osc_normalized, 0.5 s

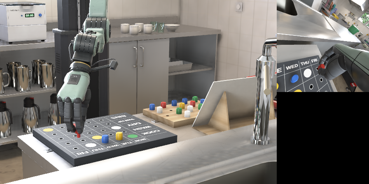R 651 -421 70, -1 1 -100, 64 -77 -1, 12, tips 20 41 148, 30 72 150, 8 72 149, -13 51 68. Camera 1855 -1032 511, -80 55 -24, 57 82 1

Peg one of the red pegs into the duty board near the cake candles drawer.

[0.024, -0.075, -0.126, 0.000, 0.000, 0.000, 1.00, 0.000, 0.000, 0.000, 0.000, 0.000, 0.000, 0.000, 0.000, 0.000, 0.000, 0.000, 0.000]
